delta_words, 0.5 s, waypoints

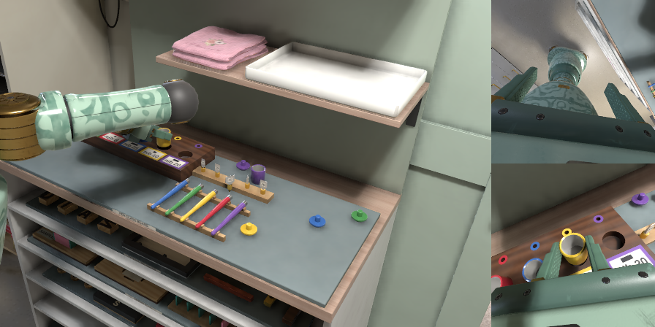R -207 652 1220, 61 53 58, 69 -1 -72, 39. L -658 396 1010, 0 100 0, 99 0 13, 110. Base. Camera 1609, 2 52 85, 100 -5 0

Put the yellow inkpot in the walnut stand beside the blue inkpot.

R down 14 close 10 B500500500
